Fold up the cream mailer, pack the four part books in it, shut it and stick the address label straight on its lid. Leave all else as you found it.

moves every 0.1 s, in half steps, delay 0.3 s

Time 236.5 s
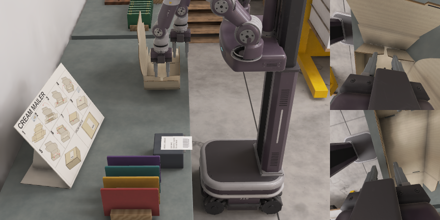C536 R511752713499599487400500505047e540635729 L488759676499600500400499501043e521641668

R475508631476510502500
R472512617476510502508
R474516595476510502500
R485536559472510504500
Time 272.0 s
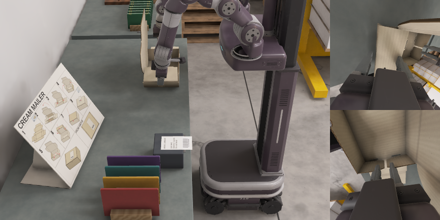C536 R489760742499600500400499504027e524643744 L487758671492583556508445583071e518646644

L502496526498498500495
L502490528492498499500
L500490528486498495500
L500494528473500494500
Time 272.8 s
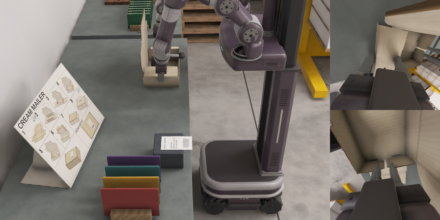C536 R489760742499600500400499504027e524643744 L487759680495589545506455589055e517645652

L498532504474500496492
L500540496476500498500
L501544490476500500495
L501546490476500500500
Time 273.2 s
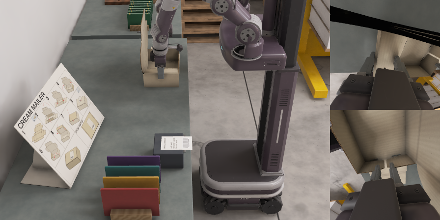C536 R489760742499600500400499504027e524643744 L487762684500598519504481598048e518643665

L501542492478498502497
L499528494484498501500
L501512494490500501490
L501502486492500501500
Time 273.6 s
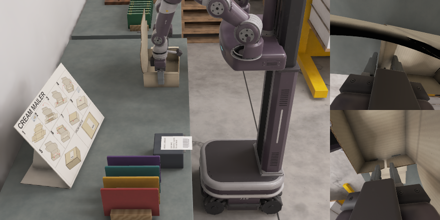C536 R489760742499600500400499504027e524643744 L487771682500600502504498600040e515650672

L500498480492500501490
L501494484492500501488
L501490492494500501478
L501490494
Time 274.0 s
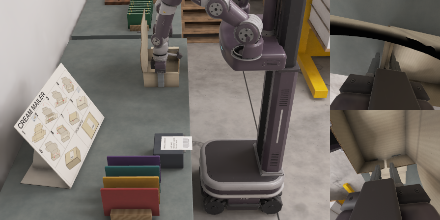C536 R489760742499600500400499504027e524643744 L487774680499600495503505600023e514653675

L501494494
hold
L502498496
hold
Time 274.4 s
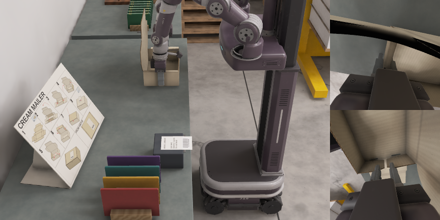C536 R489760742499600500400499504027e524643744 L487773679499600493504507600014e514652675

hold
hold
hold
L501504494492500501500
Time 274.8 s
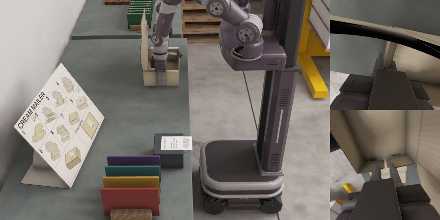C536 R489760742499600500400499504027e524643744 L487772679499600493504507600014e514652674

L501508490488500501500
L501510490486500499500
L501508490484500499500
L503508488480500500500
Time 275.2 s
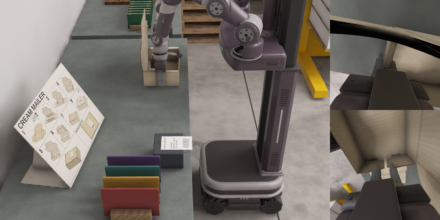C536 R489760742499600500400499504027e524643744 L487773679499600492504508600014e514652675

L503510488478500500500
L503508488
L503506492
hold
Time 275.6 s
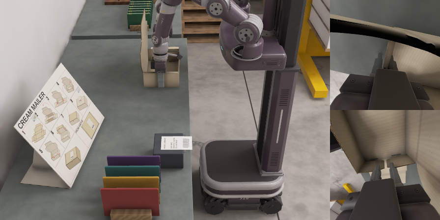C536 R489760742499600500400499504027e524643744 L486774678498599486504514599019e514654676

hold
hold
L503510492
L503514492
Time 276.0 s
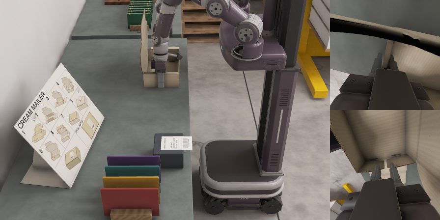C536 R489760742499600500400499504028e524643744 L486774678498599484504516599021e514655677

hold
L503514492490498497511
L503510490
L499502492490500499500
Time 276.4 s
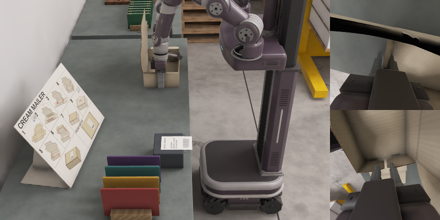C536 R489760742499600500400499504028e524643744 L486774678498599484504516599021e514655678

L499498494
L499498494496500500500
L500490500506500499500
L500476504516498499500
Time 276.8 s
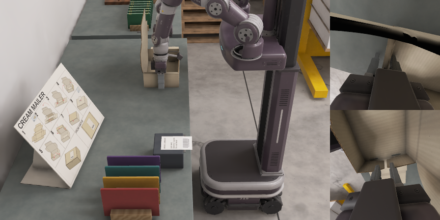C536 R489760742499600500400499504028e524643744 L487775677499598481503519598033e514656678

L499448510524498500500
L499424512526498500497
L501414508516490501500
L500418502506478501500
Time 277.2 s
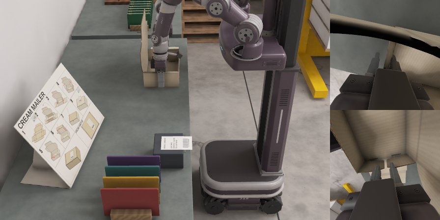C536 R489760742500600500400499504028e524643744 L487772678500599488503512599032e514653676

L500444502498454500500
L500472502494432501468
L500490504492422501500
L502498502494428503500
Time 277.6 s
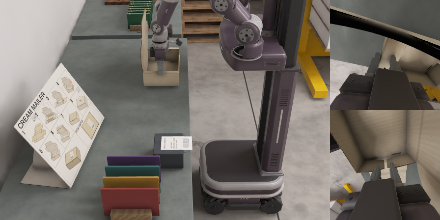C536 R489760742500600500400500504028e524643744 L487755679499600498491502600032e522640670

L502502502496456502500
L500502502
L500508500500496500500
L502516500
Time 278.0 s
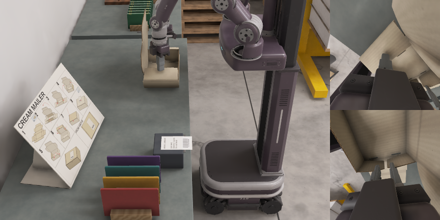C536 R489760741500600500400500504028e524643744 L487754680500600493444506582000e524639672

L502522500
L502522500
L502522500
L502528500
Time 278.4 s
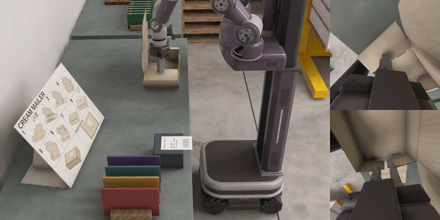C536 R489760741499600500400499504028e524643744 L487756680501600493441506580000e522640672

L502528500
hold
hold
hold
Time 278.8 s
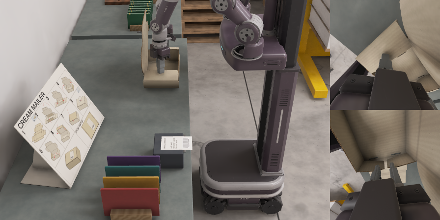C536 R489760742499600500400499504028e524643744 L487757680500600494441505580000e521642672

hold
hold
hold
hold
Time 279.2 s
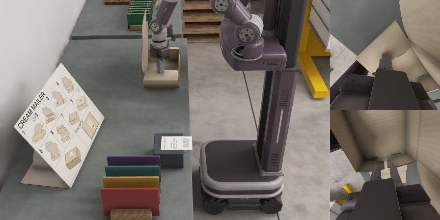C536 R489760742499600500400499504028e524643744 L487757680501600494441505580000e521642672

hold
hold
hold
hold
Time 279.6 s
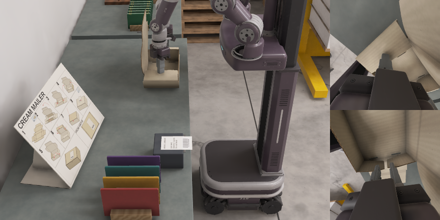C536 R489760742499600500400499504028e524643744 L487757680501600494441505580000e521642672

hold
hold
hold
hold
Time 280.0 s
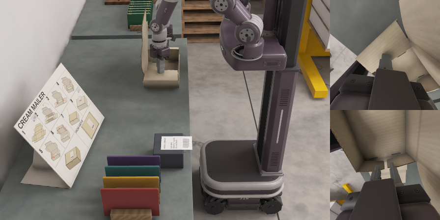C536 R489760742499600500400499504028e524643744 L487757680501600494441505580000e521642672

hold
hold
hold
hold
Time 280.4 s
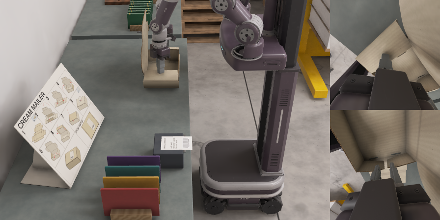C536 R489760742499600500400499504028e524643744 L487757680501600494441505580000e521642672

hold
hold
hold
hold
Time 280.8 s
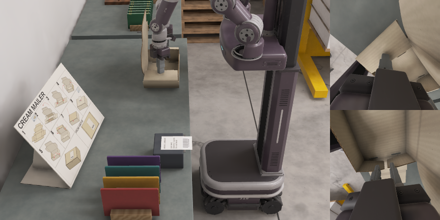C536 R489760742499600500400499504028e524643744 L487757680501600494441505580000e521642672

hold
hold
hold
hold
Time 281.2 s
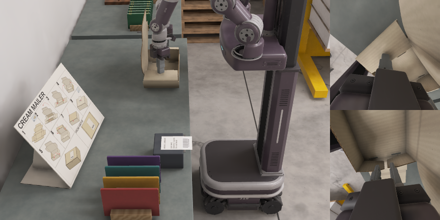C536 R489760742499600500400499504028e524643744 L487757680501600494441505581000e521642672

hold
R504510498
R503508494
R503508490
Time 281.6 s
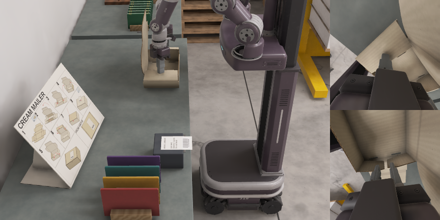C536 R489760742499600500400499504028e524643744 L487757680501600494441505581000e521642672

R505510488
R505512488
R505512488 L502524498
R505514492 L502504496502502504500
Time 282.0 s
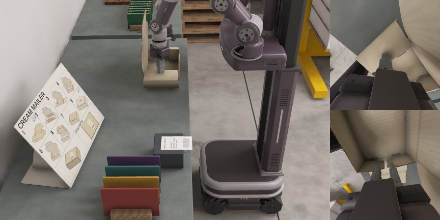C536 R489760741499600500400499504026e524643743 L487757680501600494441505581000e521642672

R506516496 L501480492506506505524
L503448484509508509500
L500428480511508513528
L502438480509506511500
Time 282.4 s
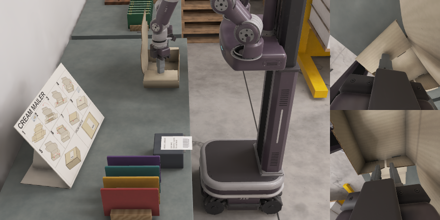C536 R489760739499600500400499504027e524643742 L487757680499600496442503581000e522641672

R506516499 L500458482507504507500
L499480490502502504500
hold
hold
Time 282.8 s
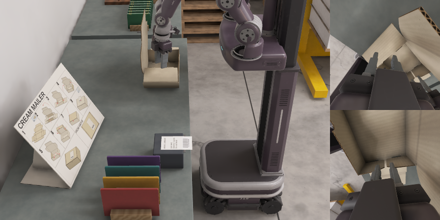C536 R489760738499600500400499504027e524643742 L487744676491600503446493584040e530631665

hold
hold
L500502498
hold
hold
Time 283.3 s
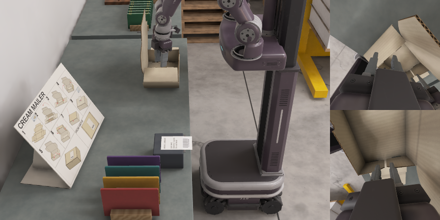C536 R489760738499600500400499504027e524643742 L487743675490599504447492584040e532630664

hold
L500500498500500502500
L490506483497504508500
L476512460493508517500
L465516441492514527500
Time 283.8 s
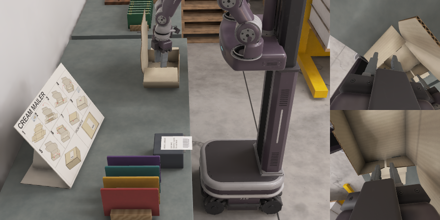C536 R489760738499600500400499504027e524643742 L487743674490599504447492584040e532630664

L460518433493520537500
L463516441500526542500
L475510464508532542500
L491500487517536539500
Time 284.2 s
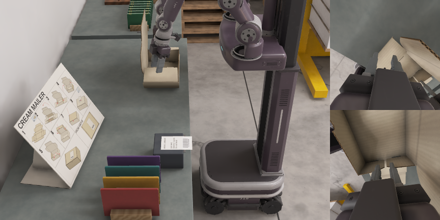C536 R489760738499600500400499504027e524643742 L481746665476597501455488589040e531631661

L511492513525536534500
Re490510499 L525486532528532528500e503514460
Re488510499 L529484536528524520500e505512469
L525486530523516512500
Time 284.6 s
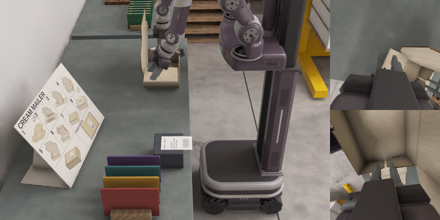C536 R489760738499600500400499504027e524643742 L477748659451586517483471594040e528633652

L513490517513508507500
hold
hold
hold
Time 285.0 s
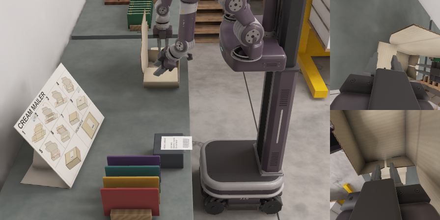C536 R489760738499600500400499504027e524643742 L482745665445574540502454589040e529635645

R506514501500500498508 L500514504504500500511
L501532510510500499528
L499546514514500499500
L499552516516500501500
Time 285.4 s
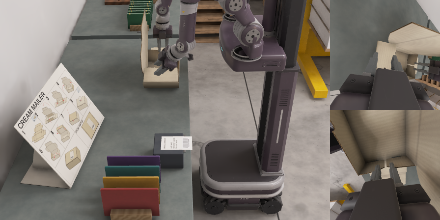C536 R489760738499600500400499504027e524643742 L482745665445573541503453588040e528635644

L502546518516500501500
L502534520512500499496
L502514524506500499500
L502500528498500500495
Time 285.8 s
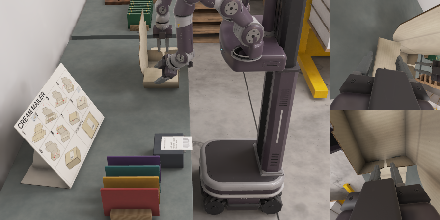C536 R489760738499600500400499504032e524643742 L482755668446569548503444583068e520645642

L502492528492500501500
L500490528486500501500
L499494532474500500500
L499498534464500501495
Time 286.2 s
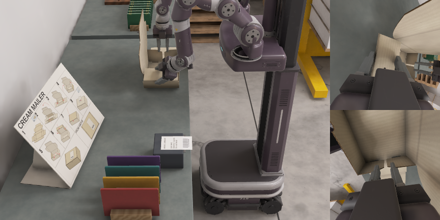C536 R489760738499600500400499504032e524643742 L483758673446567550502442581060e516650643

L501500532460500501500
L502506528462500501500
L502520518466500501500
L501532506470500501492
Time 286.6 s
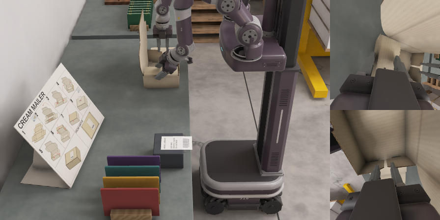C536 R489760738499600500400499504032e524643742 L482757680445576535503460591055e519645657

L502540496472500498500
L501542492474500498494
L501536492476500500500
L501530492478500502488
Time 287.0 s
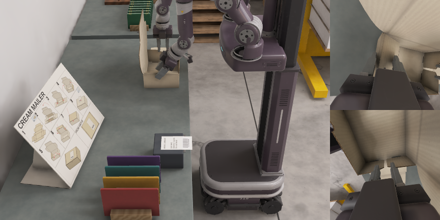C536 R489760738499600500400499504032e524643742 L483761682444581516503483598048e522645670

L501522486482500502500
L500512482488500499490
L499502486494500499488
L499496494498498500490
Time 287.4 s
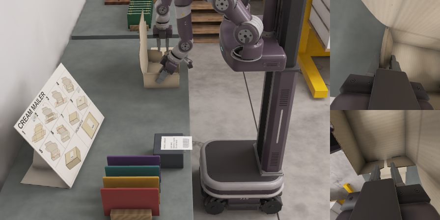C536 R489760738499600500400499504032e524643742 L483769680444583502503499600030e519651677

L498492498500498502481
hold
L500496498498500500500
hold
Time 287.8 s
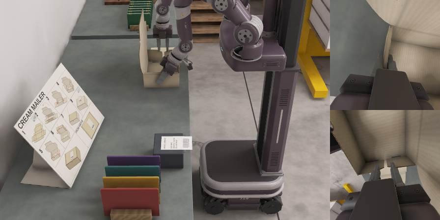C536 R489760739499600500400499504032e524643742 L483769678444583499503503600014e519653678

hold
hold
hold
hold
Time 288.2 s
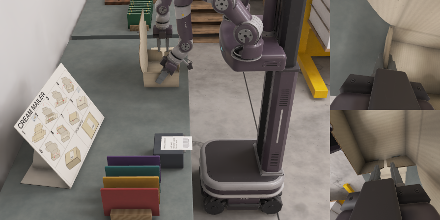C536 R489760739499600500400499504032e524643742 L483769679444583500504503600013e519652677

hold
hold
hold
hold
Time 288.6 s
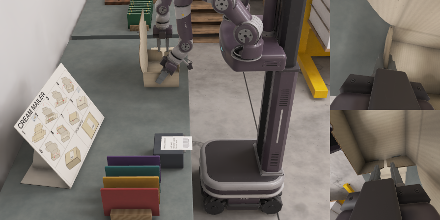C536 R489760739499600500400499504032e524643742 L483769678444583500504503600013e519652677

hold
L500506498
L500512498
L500516498
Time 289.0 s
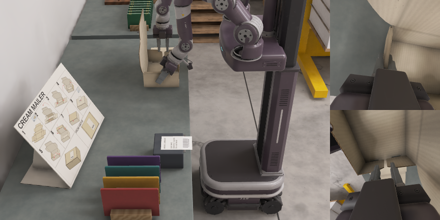C536 R489760739499600500400499504032e524643742 L483769678444583500504503600013e519652677

L500516500
L500522500
L500528498
L500528498
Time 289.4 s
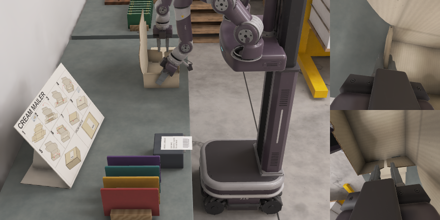C536 R489760738499600500400499504031e524643742 L483770678444583500504502600013e518653677

L500524500
hold
hold
hold
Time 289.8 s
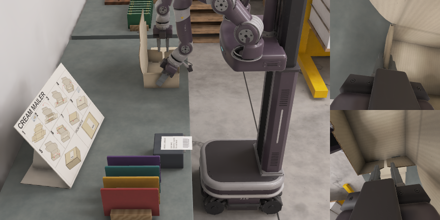C536 R489760738499600500400499504032e524643742 L483771678444583501504501600013e517655677

hold
L498520500496498502510
L498520500496498502506
hold
L498516498
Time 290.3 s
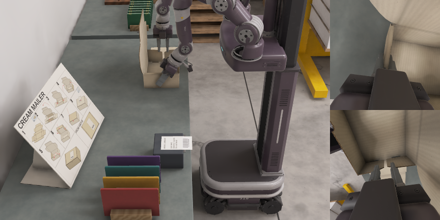C536 R489760738499600500400499504032e524643742 L483771678445583501504502600013e517655677

hold
hold
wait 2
L498518498
L498522498
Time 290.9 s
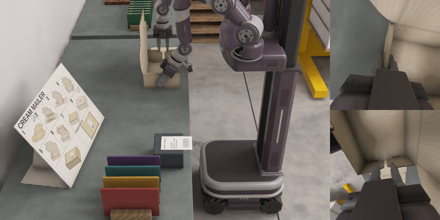C536 R489760738499600500400499504032e524643742 L483772678445584501504501600021e517655677

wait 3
L498510498498496504506
L498500498502496504500
L498490500
L496484500
L498488500
L498494500
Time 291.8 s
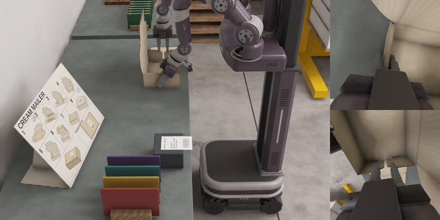C536 R489760738499600500400499504032e524643742 L483772678447584502504500600027e517655676

L500498500500500502500
hold
hold
L500500498494500501493
